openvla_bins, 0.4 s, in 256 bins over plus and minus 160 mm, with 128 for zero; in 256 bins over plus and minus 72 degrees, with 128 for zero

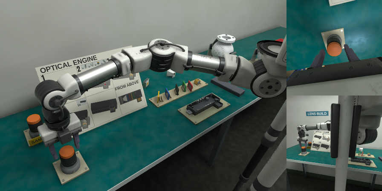R -253 178 676, -5 80 60, 79 -34 51, 62. Base. Camera 657, 5 -80 -60

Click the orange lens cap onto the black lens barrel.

129 106 111 128 128 128 145 128 128 128
